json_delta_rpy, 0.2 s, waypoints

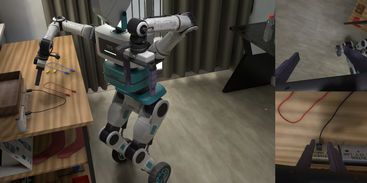R 430 -396 96, 31 -21 -93, 59 81 1, 35. L 368 451 361, 0 0 -100, 0 -100 0, 128. Base. Camera 1106 1209 991, -59 -62 -52, -71 71 -4

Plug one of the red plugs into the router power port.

{"right": {"position": {"x": -24.0, "y": 31.4, "z": -0.3}, "rotation": {"roll": 8.0, "pitch": 11.2, "yaw": -9.3}}, "left": {"position": {"x": 0.1, "y": 0.0, "z": 0.0}}}
